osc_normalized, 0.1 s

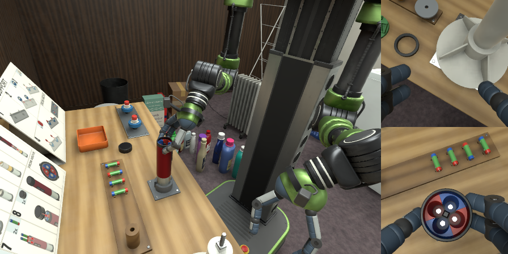R 506 -79 186, 45 -30 -84, -53 -85 1, 38, tips 0 -27 144, 12 28 146, -12 29 146. L 511 290 170, 52 8 -85, 16 -99 0, 69, tips 0 44 146, 12 -43 147, -12 -43 147. Base. Camera 826 335 573, -61 -60 -52, -74 67 8

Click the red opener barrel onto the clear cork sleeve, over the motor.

[0.000, 0.000, 0.000, 0.000, 0.000, 0.000, 0.61, 0.000, -0.078, 0.037, 0.000, 0.082, 0.028, 0.000, 0.081, 0.028, 0.000, 0.000, 0.000, 0.000, 0.000, 0.000, -0.11, 0.000, 0.000, 0.000, 0.000, 0.000, 0.000, 0.000, 0.000, 0.000, 0.000, 0.000, 0.000]
